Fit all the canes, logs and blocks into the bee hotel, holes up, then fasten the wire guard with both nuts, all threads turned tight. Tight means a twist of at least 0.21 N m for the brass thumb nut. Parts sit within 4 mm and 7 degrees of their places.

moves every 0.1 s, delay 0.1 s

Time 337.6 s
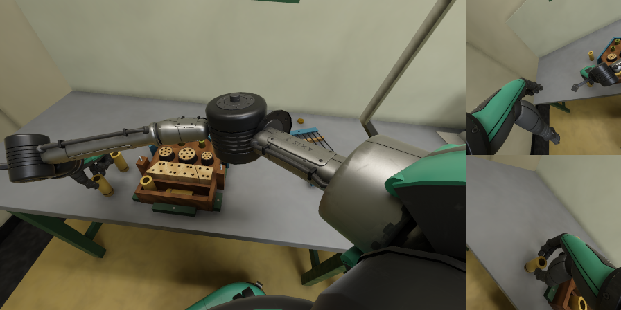C547 R412606324500600500476500597026t515526624i524567625m506568625r490540566l479539559e503547312 L384525275500600500531500405096t515512623i521394624m504394625r487393622l472396602e381525182 E472543

Rt501512497i499495498m500495498r500500497
Rt501511498i499493499m500494499r500500497l501500497
Rr500500497
Rr500500497l501501498
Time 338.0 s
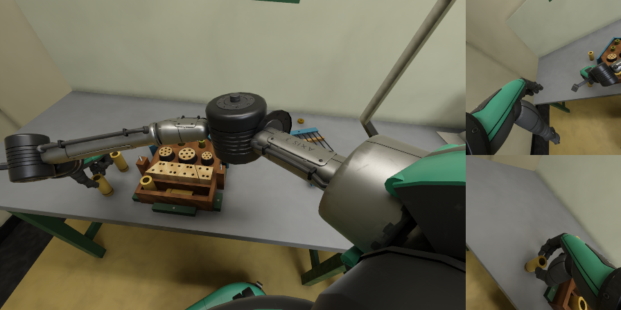C547 R412606324500600500476500597023t515529623i524567625m506567624r490540563l479539556e503547312 L384525275500600500531500405096t515512623i521394624m504394625r487393622l472396602e381525182 E472543

Rt501512497i499493498r500500497l500500498
Rr500500497l500500498
Rt501510497i499494498l500500498
Ri499495499r500501498l500501498
Rm500496499
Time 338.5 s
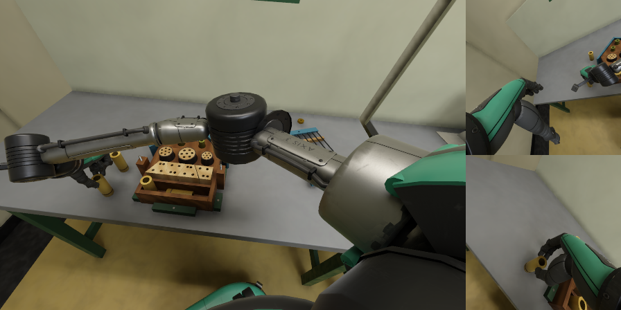C547 R412606324500600500476500597023t515529624i524567625m506566625r491540558l479540553e503547312 L384525275500600500531500405096t515512623i521394624m504394625r487393622l472396602e381525182 E472543

R500499500m500496498l500501499
R500494500t501511497i499494498m500495498r499501499
R500486500
R501470500
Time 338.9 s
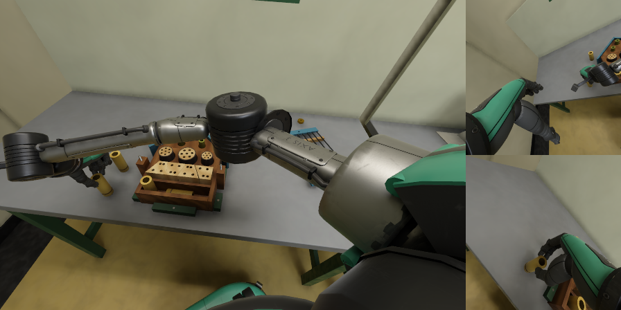C548 R412604324500600500476500597023t515529624i524567625m507567625r490541557l479541552e503547313 L384525275500600500531500405096t515512623i521394624m504394625r487393622l472396602e381525182 E472543

R501456500t501512497i499493499r500501499l500501499
R505444499e503473508
R512441498r500502499e508466511
R532454498e525469520
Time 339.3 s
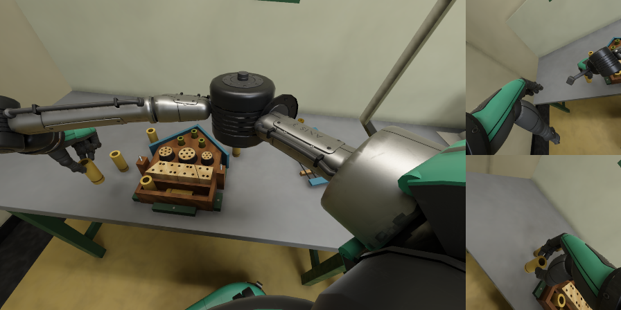C548 R414586324500600500476500597023t515529624i524567626m507567625r490542556l478542551e504540315 L384525275500600500531500405096t515512623i521394624m504394625r487393622l472396602e381525182 E472543

R552472497e542481526
R566488496t501510497i499494498e555494528
R569496496e557500523
R567502496t501510498e557503518
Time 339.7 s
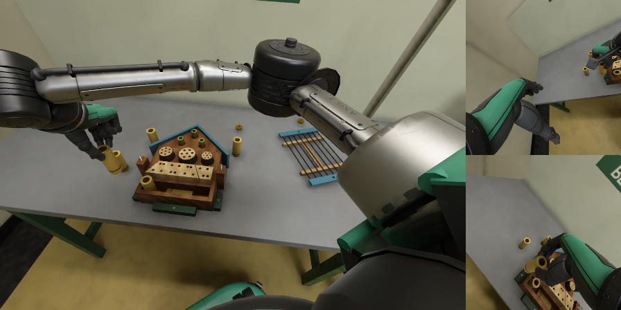C548 R434575323499600500476499597023t515529624i523567625m507567625r490543556l478542551e519531324 L384525275500600500531500405096t515512623i521394624m504394625r487393622l472396602e381525182 E472543

R563505496t501511497e554503512
R553511496t501512497m499495498
R540515497
R523516498
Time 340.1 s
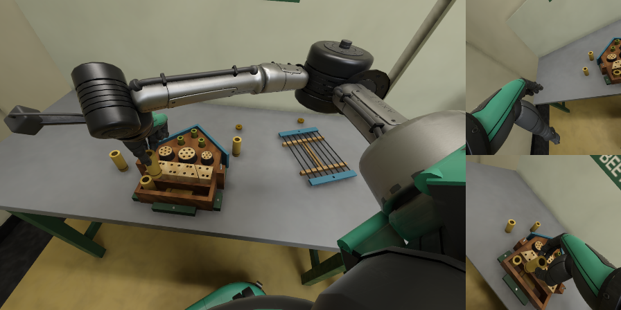C548 R458578321499600500476500597023t515529624i523567625m506566625r490543556l478542551e541532330 L384525275500600500531500405096t515512623i521394624m504394625r487393622l472396602e381525182 E472543

R510512499
R503508499
R501504500500500499500
R501502500
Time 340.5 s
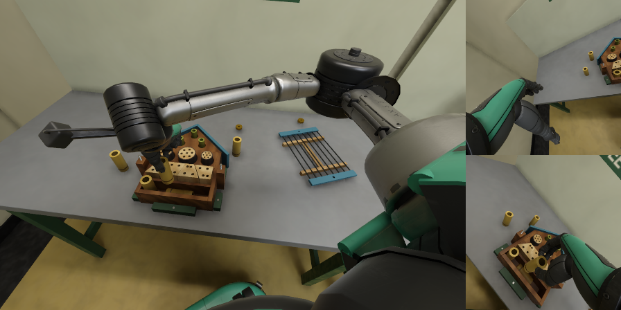C548 R462582321500600500476500597023t515529624i523567625m506566624r490543556l478542551e547535330 L384525275500600500531500405096t515512623i521394624m504394625r487393622l472396602e381525182 E472543

hold
hold
hold
R500501499
R501504499501500501500
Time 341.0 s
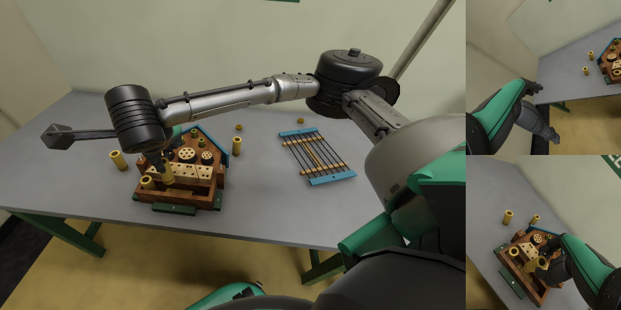C548 R462583321500600500476500597023t515529624i523567625m506566624r490543556l478542551e547535330 L384525275500600500531500405096t515512623i521394624m504394625r487393622l472396602e381525182 E472543

R502508499
R501511500
R499512500
R497511500
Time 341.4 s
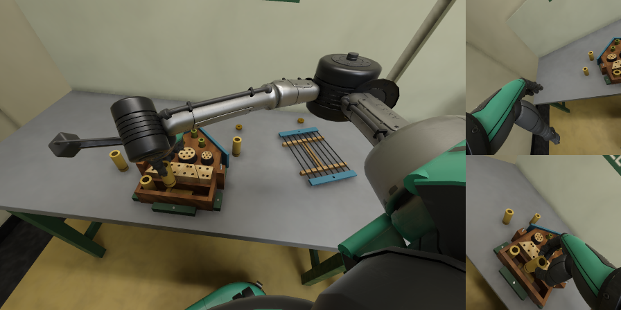C548 R462586321499600501476499597023t515529624i523567625m506566624r490543556l478542551e548537330 L384525275500600500531500405096t515512623i521394624m504394625r487393622l472396602e381525182 E472543

R497508500
R497504500
R499502500
hold
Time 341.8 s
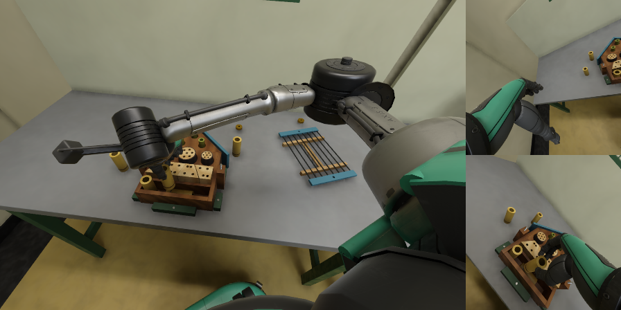C548 R461589321499600501476499597023t515529624i523567625m506566624r490543556l478542551e547539330 L384525275500600500531500405096t515512623i521394624m504394625r487393622l472396602e381525182 E472543

hold
hold
R500501500t500512497
R500503500
R500505500
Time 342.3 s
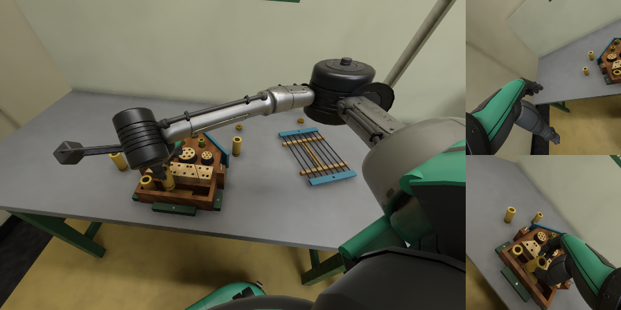C548 R461590321499600501476499597023t515529624i523567625m506566625r490543556l478542551e547539330 L384525275500600500531500405096t515512623i521394624m504394625r487393622l472396602e381525182 E472543

R500507500
R500508500
R500507500e499500500
R500504500
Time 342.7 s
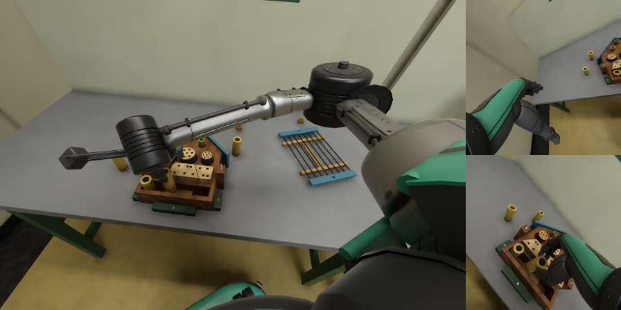C548 R461593321499600500476499597023t515529624i523567625m506566625r490543556l478542551e547540330 L384525275500600500531500405096t515512623i521394624m504394625r487393622l472396602e381525182 E472543

hold
hold
R501504499
R501509499
R501515499
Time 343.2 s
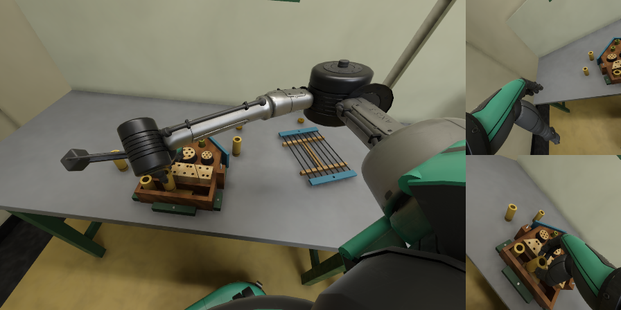C548 R461594321499600501476499597023t515529624i523567625m506566625r490543556l478542551e547540330 L384525275500600500531500405096t515512623i521394624m504394625r487393622l472396602e381525182 E472543

R500516500
R500512500
hold
hold
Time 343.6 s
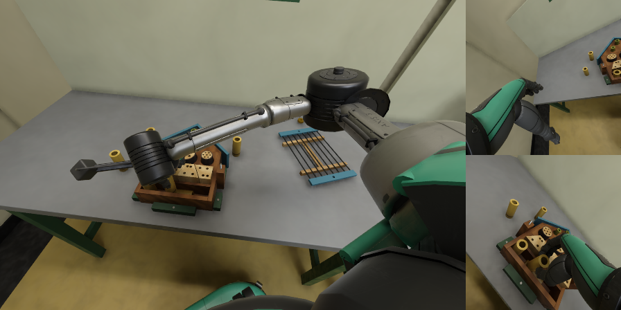C548 R461599321499600501476499597022t514529624i523567625m505566624r490543556l478542551e547543329 L384525275500600500531500405096t515512623i521394624m504394625r487393622l472396602e381525182 E472543

hold
hold
R500495500
R500489500t502512497i499492499m501496500
R500481500
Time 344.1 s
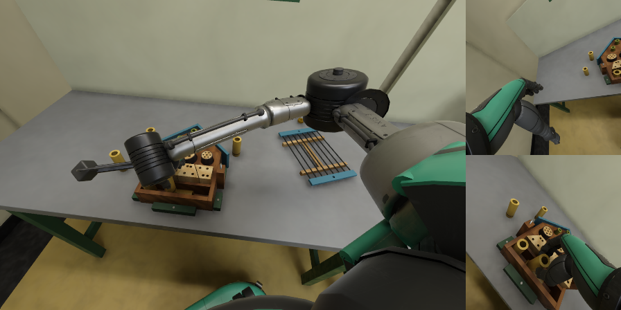C548 R462599321499600500476499597022t514529624i523567625m505566624r490543556l478542551e547542329 L384525275500600500531500405096t515512623i521394624m504394625r487393622l472396602e381525182 E472543

R500477499e500488501
R501481499t502510498i499493498m500497499
R500488500t502507498i499495498m500498499
R500495500t502505498i499496498m500499499
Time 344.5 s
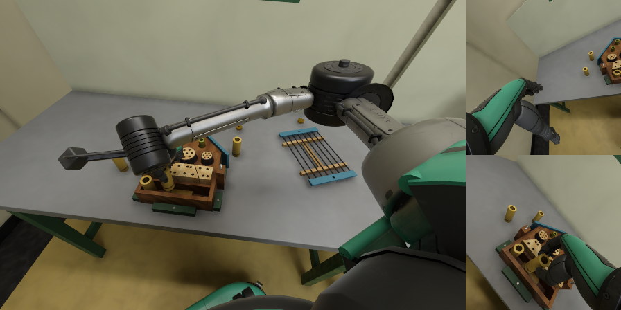C548 R461591321499600501476499597022t514529624i524567626m506566625r490543556l478542551e547539330 L384525275500600500531500405096t515512623i521394624m504394625r487393622l472396602e381525182 E472543

Rt502504499r500500501l500499501
R500498500t501506499i499495499r500499501
Rt501511498i499493499m500497499
Rt501513497m500496499
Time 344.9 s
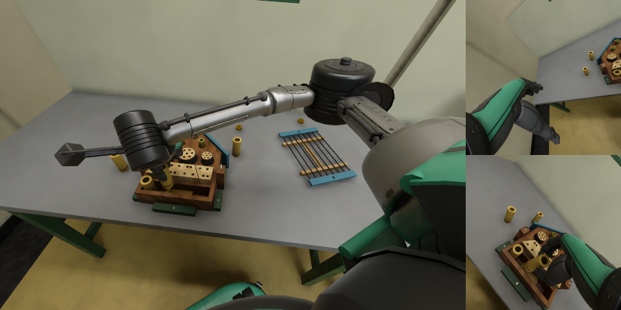C548 R461590321499600500476499597024t515528624i524568625m506566625r490543556l478541551e547539330 L384525275500600500531500405096t515512623i521394624m504394625r487393622l472396602e381525182 E472543

Rt501513497i499491498m500495499r500501499
Rt501512497
Rt501510497i499492498m500496499
R500498500t501508498i499494498m500498499l501501499
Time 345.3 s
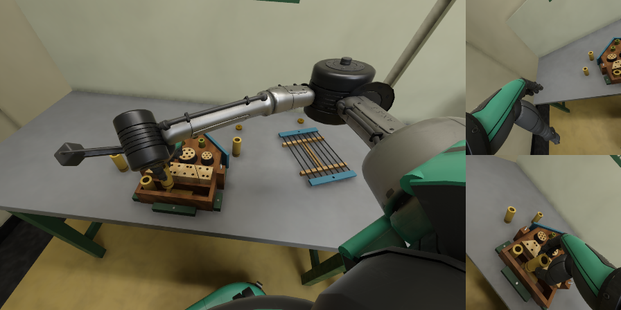C548 R461590321499600501476499597022t515529624i524567626m506566625r490543556l478541551e547539330 L384525275500600500531500405096t515512623i521394624m504394625r487393622l472396602e381525182 E472543

R500491500t501506499i499495499l501501500
R498482500m500499500l501500500
R487471501r500499501
R471465502l500499501
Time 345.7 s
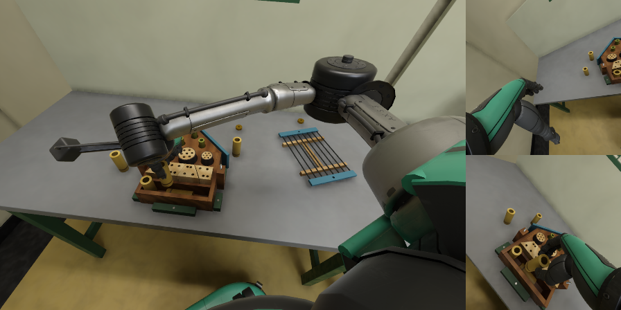C548 R461586321499600501476499597023t515528624i524567626m506566625r490543556l478542551e546537330 L384525275500600500531500405096t515512623i521394624m504394625r487393622l472396602e381525182 E472543

R453473503t501505499e455485495
R439486504t501504499i500496499r500500501l500500502e445489490
R432496504501500501500m500499500r500499502l501500502e440494484
R431501505t501503499i500497499r500499503l501499502e442499479
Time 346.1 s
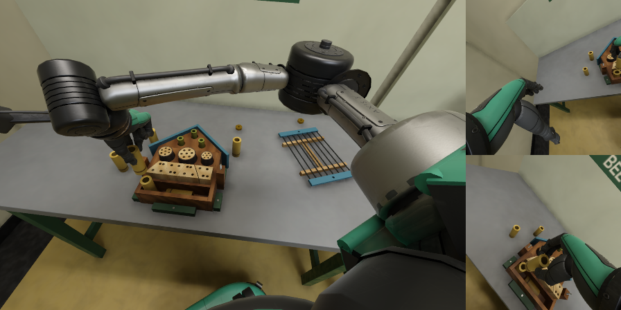C548 R444576322500600500476500597024t515528624i524567626m506566625r490542557l478541552e530532328 L384525275500600500531500405096t515512623i521394624m504394625r487393622l472396602e381525182 E472543

R434510505l501499502e446503475
R442522504m500500499r500500502e450508472
R462541503t501506499i499496499m500499499l500500501e468518479
R483554502t501508498i499495499m500498499r499500499l500500499e487525489
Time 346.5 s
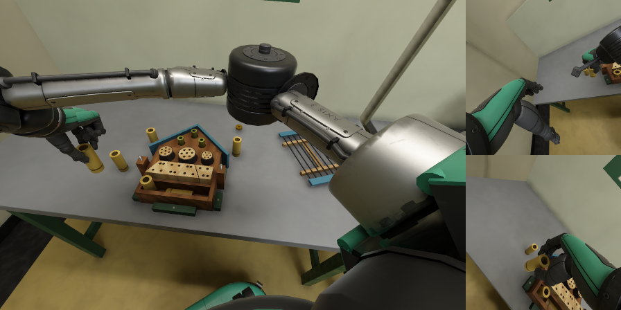C548 R418580324500600501476499597024t515528624i524567625m506566625r490541560l479540555e508533318 L384525275500600500531500405096t515512623i521394624m504394625r487393622l472396602e381525182 E472543

R498556501t502510498i499494499m500497499r499501498l500501498e500530496
R502547501t502510497r500501497e502532496
R501531500i499493498m500497499l500501498e502524496
R500518500t501509498r500501498l500501498
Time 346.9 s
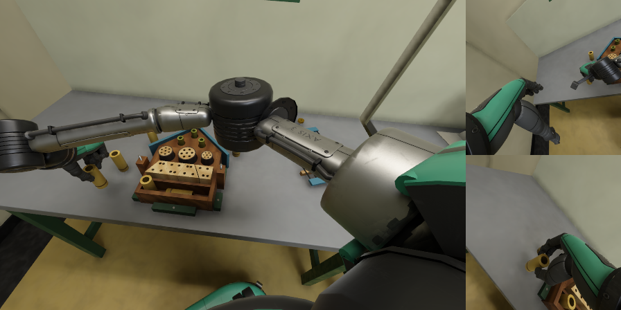C548 R413600324499600501476499597023t516529624i524568626m506566625r490542559l478541553e504544314 L384525275500600500531500405096t515512623i521394624m504394625r487393622l472396602e381525182 E472543

R500508500t501508498
R500504500
R501502500t501510498r500500499
hold
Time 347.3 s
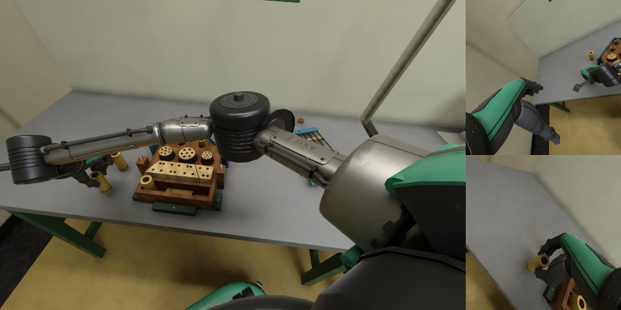C548 R413605324499600501476498597023t516529624i524567625m506566625r490543557l478542552e505547314 L384525275500600500531500405096t515512623i521394624m504394625r487393622l472396602e381525182 E472543

hold
hold
R499502500t501509498i499494499
R499505500500501499500t501508498m500498500
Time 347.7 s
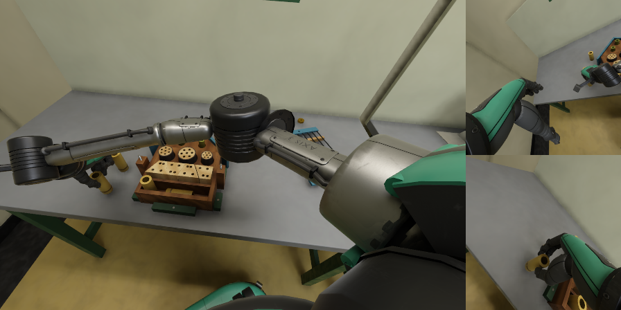C548 R413605324498600501476498597023t515529624i524567625m506566625r490543556l478542551e505547314 L384525275500600500531500405096t515512623i521394624m504394625r487393622l472396602e381525182 E472543

R499507499i499495499
R500505500499500499500t501507498
R500503500t501506499i499495499m500499500r500500501
Rt501505499i499496499l501499501
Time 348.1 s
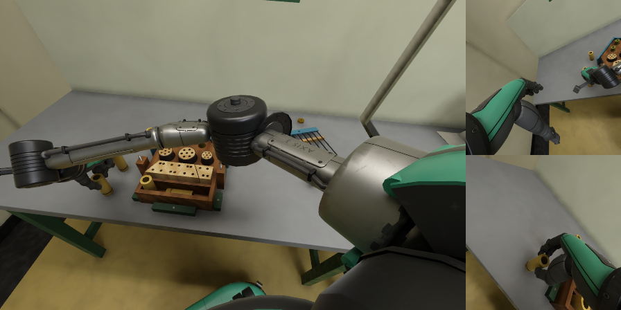C548 R413608324500600501476499597023t515529624i524567626m506566625r490543556l478542551e504548312 L384525275500600500531500405096t515512623i521394624m504394625r487393622l472396602e381525182 E472543

R500501500r500499502l501499502
Rt501504499r500499502
Rr500499502l500499502
hold
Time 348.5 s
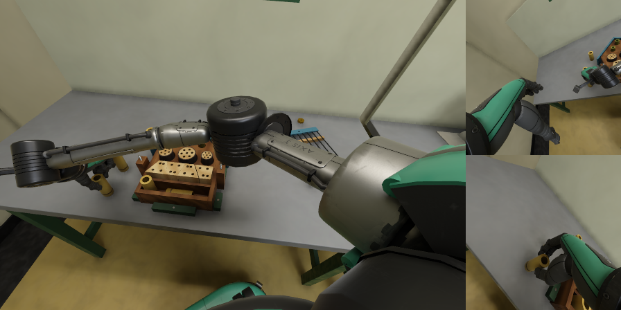C548 R413608324500600501476499597024t516528624i524567626m506566626r490542558l479541553e504549312 L384525275500600500531500405096t515512623i521394624m504394625r487393622l472396602e381525182 E472543

Rt501503499i499497499
Rt500501500i500499500m500500499l500501500
Rt500499500i500501500m500501500r500500499l500501499
Rt500499500i500502500m500502500
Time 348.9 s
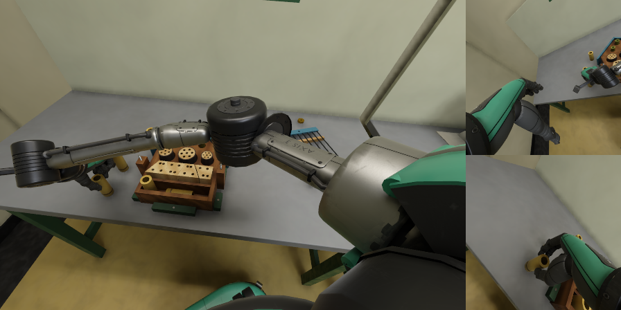C548 R413608324500600501476499597024t516527624i524567625m506566625r490541559l478540554e504549312 L384525275500600500531500405096t515512623i521394624m504394625r487393622l472396602e381525182 E472543

Rt500498500i500502500m500503501
Rt500498500i500503500m500503500
Rt500495500i500505500m500506500r500500501l501500501
Rt500490500i500510500m500510500r500499503l501498503
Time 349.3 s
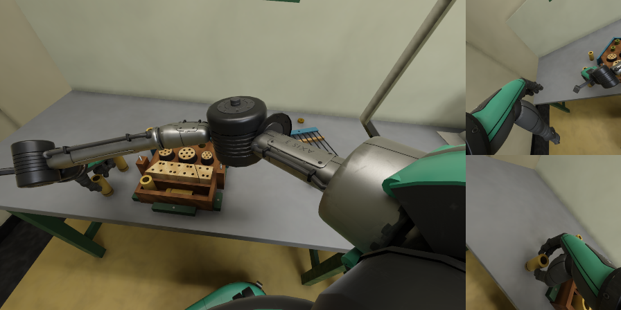C548 R413608324500600501476499597030t515525624i524571626m506569626r490541559l478541553e504549312 L384525275500600500531500405096t515512623i521394624m504394625r487393622l472396602e381525182 E472543

Rt500489500m500510500r500498503l500499504
Rr500498503l500499504
Rr500499503l500500503
hold
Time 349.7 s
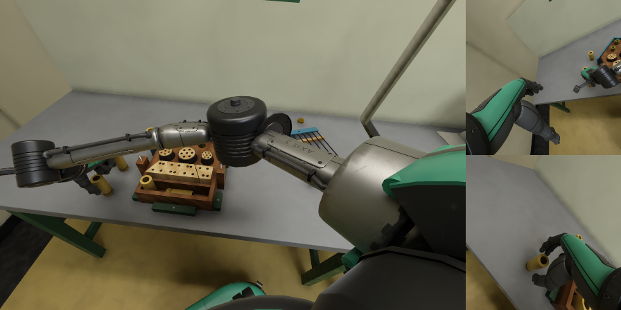C548 R413608324500600501476499597051t515514624i524580626m506580626r490539562l478539558e504549312 L384525275500600500531500405096t515512623i521394624m504394625r487393622l472396602e381525182 E472543

Rr500500502
Rl501500501
Rr500501501
Rr500501501
hold
R500498499
R500492499
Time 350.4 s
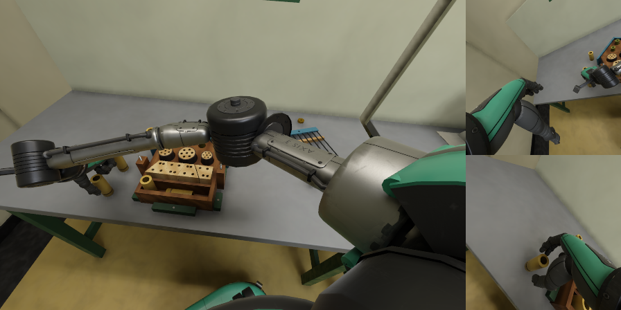C548 R413608324500600501476499597052t515513624i524580626m506580626r490540565l479539560e504549312 L384525275500600500531500405096t515512623i521394624m504394625r487393622l472396602e381525182 E472543

R500483499
R501469500
R501458500e502479506
R501456500
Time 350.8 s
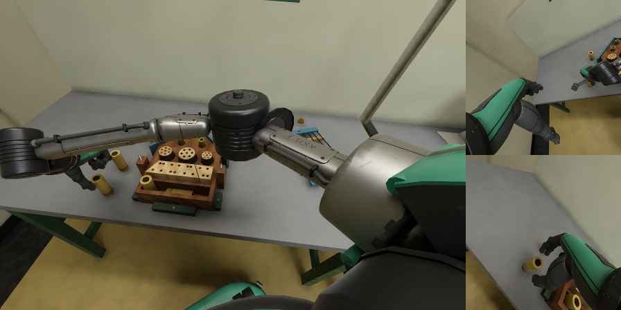C548 R413599324500600501476499597052t515513624i524580626m506580626r490540565l479539560e504546313 L384525275500600500531500405096t515512623i521394624m504394625r487393622l472396602e381525182 E472543

R500462500
R500473499
R500483499
R500492500
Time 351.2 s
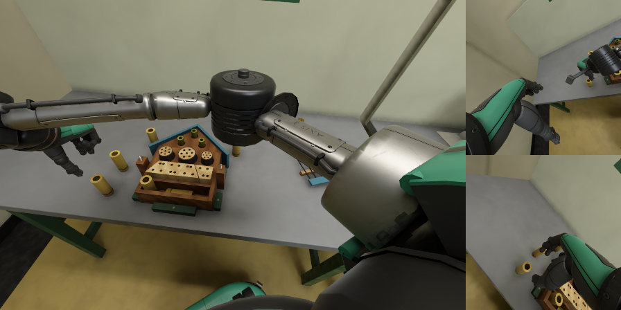C548 R413586324500600501476499597052t515513624i524580626m506580626r490540565l479539560e504539315 L384525275500600500531500405096t515512623i521394624m504394625r487393622l472396602e381525182 E472543

hold
hold
hold
R499506500t500501500i500499500m500499500
R499514500t500506500i499497500m500497500l500500499
